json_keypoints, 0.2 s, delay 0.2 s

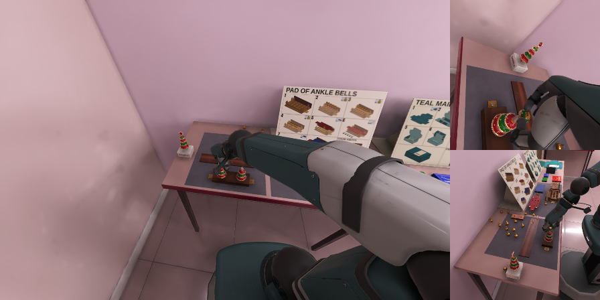R 410 190 97, 6 -9 -99, 82 57 0, 9, tips 18 29 107, 18 63 108, 7 44 68. Base. Camera 21 173 579, 70 0 -71, 0 -100 0
{"arm": {"points": [402.5, 200.4, 216.1, 397.6, 181.7, 96.8, 421.5, 198.5, 96.7], "thumb": [17.8, 29.1, 106.6], "index": [17.7, 63.2, 108.0], "middle": [6.6, 43.5, 67.6]}, "base": [0.0, 0.0, 0.000]}

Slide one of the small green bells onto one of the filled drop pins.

{"arm": {"points": [402.4, 200.0, 201.3, 398.6, 182.0, 82.0, 420.3, 197.2, 81.9], "thumb": [17.3, 30.3, 105.5], "index": [18.1, 59.7, 106.7], "middle": [6.6, 44.0, 67.2]}, "base": [0.1, 0.0, 0.000]}
